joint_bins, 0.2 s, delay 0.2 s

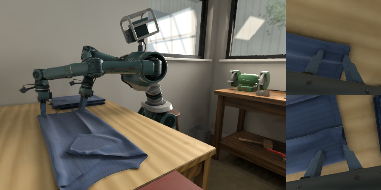R joints 110 9 -119 107 -94 58 86, 423 10 834, 26 5 -96, 21 -98 0, 46. L joints 90 0 -104 37 -80 80 -132, 622 59 831, 4 1 -100, 21 -98 0, 46. Torso joints 307. Base. Camera 476 1059 1101, -40 -90 -19, -92 40 1

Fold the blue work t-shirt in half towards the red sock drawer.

127 128 127 127 127 127 128 106 127 128 128 127 128 127 128 107 128 128 128 128
